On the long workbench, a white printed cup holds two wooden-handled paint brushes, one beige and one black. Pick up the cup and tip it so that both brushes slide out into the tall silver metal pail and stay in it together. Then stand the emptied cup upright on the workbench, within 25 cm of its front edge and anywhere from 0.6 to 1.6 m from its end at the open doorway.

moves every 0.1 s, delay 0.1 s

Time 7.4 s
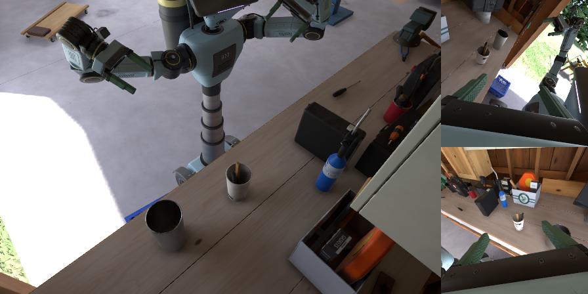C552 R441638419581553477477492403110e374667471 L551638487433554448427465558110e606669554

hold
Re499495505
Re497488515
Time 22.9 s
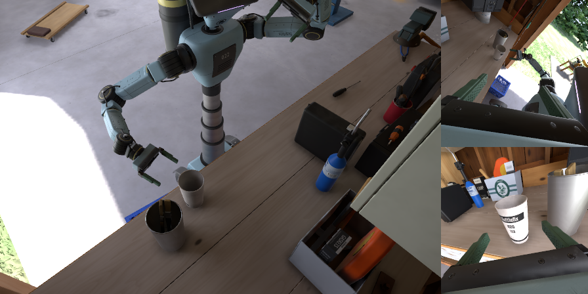C552 R449733397585526455453500411110e374722491 L551638487433554449427465559110e606669554

hold
hold
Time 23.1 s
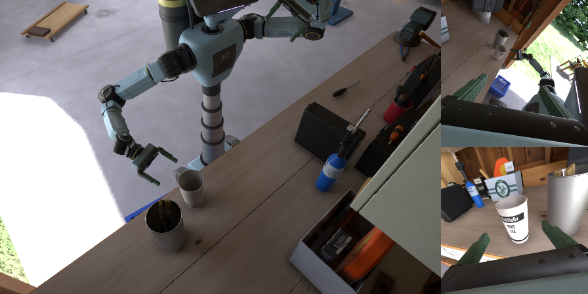C552 R449734397586526455454500411110e374723491 L551638487433554449427465559110e606669554

R500499500500501500500
hold
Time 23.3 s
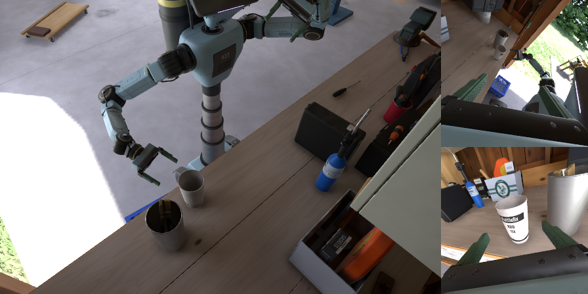C552 R449733397585526455453500412110e374722491 L551638487433554449427465559110e606669554

hold
hold
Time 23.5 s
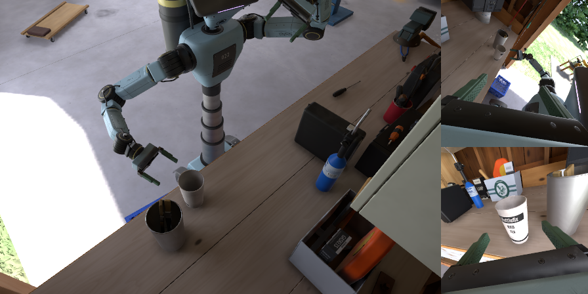C552 R449733397585526454453500412110e374722491 L551638487433554449427465559110e606669554

hold
hold
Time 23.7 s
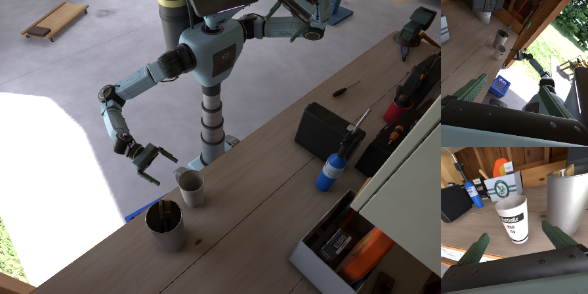C552 R449733397585526454453500412110e374722491 L551638487433554449427465559110e606669554

hold
hold
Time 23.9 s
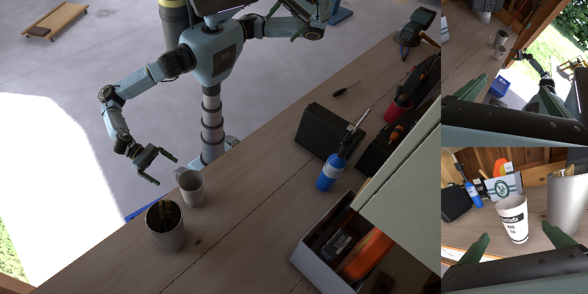C552 R449733397585526454453500412110e374722491 L551638487433554449427465559110e606669554

hold
hold
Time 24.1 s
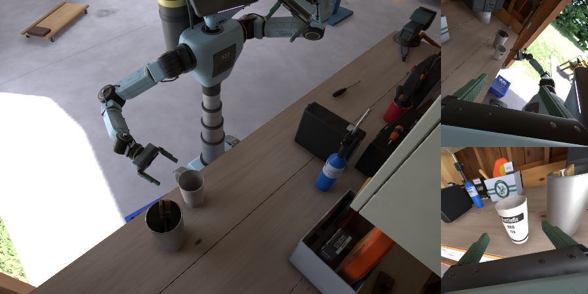C552 R449733397585526454453500412110e374722491 L551638487433554449427465559110e606669554

done
